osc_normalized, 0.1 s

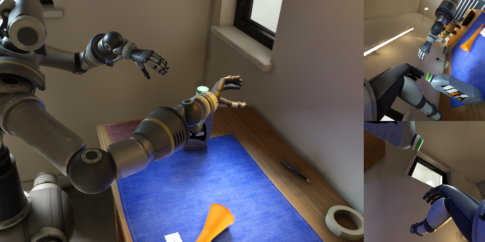R 806 -271 320, 98 -17 -13, 20 93 30, 62, tips 13 2 104, 18 76 105, 3 76 105, -10 77 102, -23 78 91. L 632 41 268, 57 -27 -78, -35 78 -53, 81, tips 13 10 103, 18 -89 104, 3 -89 105, -11 -90 102, -24 -88 86. Camera 317 -1032 787, 31 78 -54, 94 -34 5

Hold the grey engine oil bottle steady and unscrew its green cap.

[0.039, 0.055, -0.009, 0.162, 0.123, -0.050, -0.53, 0.000, 0.000, 0.000, 0.000, 0.000, 0.000, 0.000, 0.000, 0.000, 0.000, 0.000, 0.000, 0.000, 0.000, 0.000, 0.011, -0.048, -0.028, 0.060, -0.058, -0.025, -1.00, 0.000, 0.000, 0.000, 0.000, 0.000, 0.000, 0.000, 0.000, 0.000, 0.000, 0.000, 0.000, 0.000, 0.000, 0.000]
